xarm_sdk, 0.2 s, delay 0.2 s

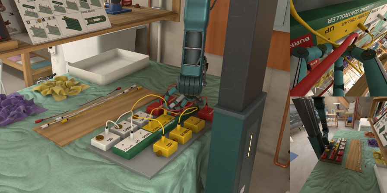R 230 -75 884, 43 64 -64, 30 57 77, 13, tips 0 -23 152, 9 5 150, -9 5 150. Base. Camera -465 1075 1549, 53 -74 -42, -81 -59 2
arm.set_servo_cartesian([230.4, -74.8, 884.3, 130.0, 3.0, 148.4])
arm.set_gripper_position(72)
arm.move_thumb(0.0, -23.3, 152.5)
arm.move_index(8.9, 5.2, 150.0)
arm.move_middle(-8.7, 5.0, 149.7)
base.move(0.0, 0.0, 0.0)

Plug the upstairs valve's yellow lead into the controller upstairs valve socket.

arm.set_servo_cartesian([233.4, -72.4, 872.3, 130.1, 3.0, 148.4])
arm.set_gripper_position(0)
arm.move_thumb(0.0, -24.0, 152.4)
arm.move_index(-3.2, -0.9, 142.9)
arm.move_middle(3.6, -1.3, 141.8)
base.move(0.2, 0.0, 0.0)
